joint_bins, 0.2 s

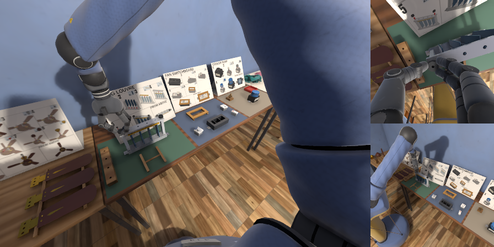R joints 133 -3 -122 105 -47 34 -70, 627 193 173, -1 0 -100, -3 -100 0, 16, tips 0 -21 176, 15 18 177, -15 18 178. Torso joints 566. Base. Camera 138 -20 589, 73 -17 -66, -23 -97 0

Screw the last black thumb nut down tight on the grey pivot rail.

120 132 138 127 113 123 199 2 128 128 128 128 128 128 128 128 128 128 128 128 128
